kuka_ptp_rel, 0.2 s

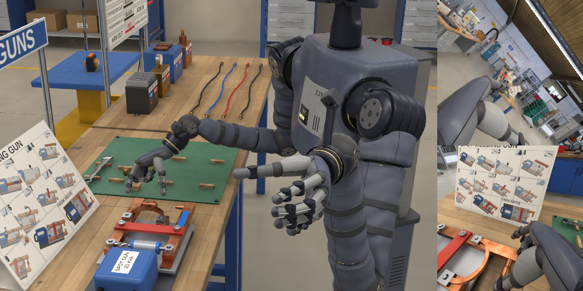R joints -15 23 18 119 41 -59 33, 462 -319 84, 27 52 -81, 90 -44 2, 59, tips 15 -4 125, 15 98 126, 7 43 74, -10 41 66, -21 39 60. L joints 20 21 31 141 -6 -74 94, 462 489 501, 100 7 4, 8 -99 -11, 96, tips 15 12 123, 21 -106 124, 4 -106 125, -13 -107 122, -28 -104 102. Torso joints 774. Base. Camera 737 1124 872, -30 -86 -41, -95 33 -1

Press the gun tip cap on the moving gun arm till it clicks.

R: PTP_REL {A1 -0.06, A2 -1.92, A3 0.15, A4 -0.74, A5 -1.71, A6 0.87, A7 1.75}
R: GRIP(58.7)
